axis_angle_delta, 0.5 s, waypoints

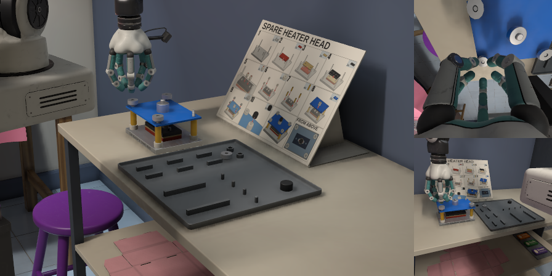R 522 282 135, 0 0 -100, -95 -30 0, 36, tips 0 -26 147, 25 -8 147, 15 21 146, -15 21 147, -24 -8 146. Base. Camera -484 -1125 645, 63 69 -36, 74 -67 1

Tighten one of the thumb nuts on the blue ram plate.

position: 0.2 -0.1 -2.9; gripper: 3.6; thumb: 0.0 -0.1 -0.1; index: 0.0 0.0 0.0; middle: 0.0 0.0 0.0; ring: 0.0 0.0 0.0; little: 0.0 0.0 0.0
base: 0.0 0.0 0.0
